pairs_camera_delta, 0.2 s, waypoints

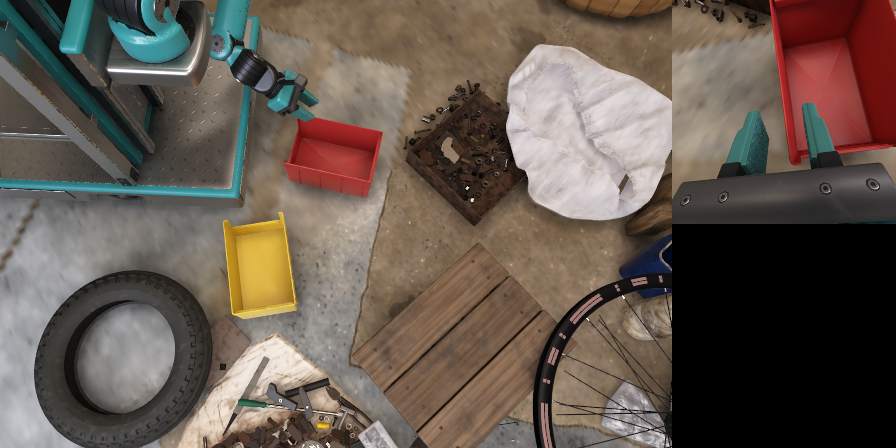R -71 -299 1218, 73 39 56, -23 91 -33, 36. Camera 1229, 1 -31 -95

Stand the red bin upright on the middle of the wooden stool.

position x=+14 y=+10 z=+20 rotation rx=+0.0 ry=+0.0 rz=+0.0
